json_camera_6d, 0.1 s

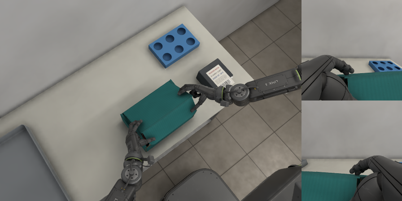R 143 4 1004, -70 57 44, -56 -81 16, 72, tips 13 -1 105, 20 81 106, 6 86 105, -8 34 55, -18 33 50. L -18 116 963, 56 -32 77, 64 76 -15, 71, tips 13 1 106, 20 -81 106, 6 -86 106, -8 -34 53, -18 -33 48. Base. Camera 1139, 1 -33 -94
{"right": {"position": [0.143, 0.004, 1.004], "rotation": [-0.450, 0.136, -0.883, -0.560, -0.812, 0.161], "gripper": 0.072, "thumb": [0.013, -0.001, 0.105], "index": [0.020, 0.081, 0.106], "middle": [0.006, 0.086, 0.105], "ring": [-0.008, 0.034, 0.055], "little": [-0.018, 0.033, 0.050]}, "left": {"position": [-0.018, 0.116, 0.963], "rotation": [0.531, -0.570, -0.627, 0.637, 0.756, -0.147], "gripper": 0.071, "thumb": [0.013, 0.001, 0.106], "index": [0.020, -0.081, 0.106], "middle": [0.006, -0.086, 0.106], "ring": [-0.008, -0.034, 0.053], "little": [-0.018, -0.033, 0.048]}, "base": [0.000, 0.000, 0.000]}

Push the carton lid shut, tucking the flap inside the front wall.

{"right": {"position": [0.143, 0.005, 1.016], "rotation": [-0.415, 0.254, -0.873, -0.526, -0.850, 0.003], "gripper": 0.065, "thumb": [0.013, 0.003, 0.106], "index": [0.020, 0.079, 0.106], "middle": [0.006, 0.081, 0.105], "ring": [-0.008, 0.034, 0.054], "little": [-0.018, 0.033, 0.048]}, "left": {"position": [-0.019, 0.120, 0.974], "rotation": [0.624, -0.497, -0.603, 0.631, 0.776, 0.014], "gripper": 0.068, "thumb": [0.013, -0.001, 0.106], "index": [0.020, -0.080, 0.106], "middle": [0.006, -0.083, 0.106], "ring": [-0.008, -0.034, 0.053], "little": [-0.018, -0.033, 0.048]}, "base": [0.000, 0.000, 0.000]}
